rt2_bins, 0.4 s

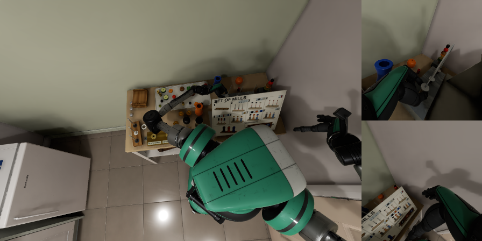R 328 -108 439, 16 52 -84, 87 -47 -13, 96, tips 15 -12 123, 21 106 124, 4 106 125, -13 107 122, -28 104 102. L 463 268 83, 7 -81 -59, -100 -7 -1, 3, tips 16 -33 124, 16 -58 126, 7 -44 66, -10 -42 59, -21 -41 53. Base. Camera -104 110 1070, 24 28 -93, 59 -80 -9

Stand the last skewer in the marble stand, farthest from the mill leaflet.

0 128 128 128 128 128 128 0 128 128 128 128 128 128 128 128 128 128 128 128 128 128 128 128 127 119 128 128 128 253 128 128 128 128 128 128 128 128 128 128 128 128 128 128 128 128 128 128
